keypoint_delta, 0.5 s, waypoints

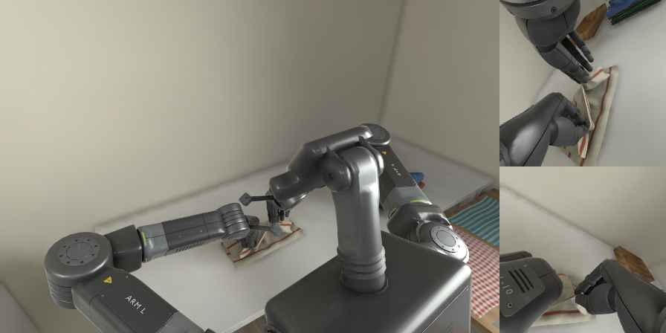R 44 586 659, -1 100 7, -11 -7 99, 0, tips 14 41 125, 22 51 126, 3 48 124, -12 47 122, -27 49 109. L -24 635 603, 1 100 4, -23 4 -97, 0, tips 12 -48 123, 22 -50 126, 1 -51 126, -12 -47 122, -27 -49 109. Base. Camera 675, -2 51 86, 100 5 0

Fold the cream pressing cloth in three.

R500500501500500500503500500t506537480i497477489m502492496r500500500l499501500 L500502500499499499499499499t508469481i496521489m503511494r500500500l499500500 B500500500
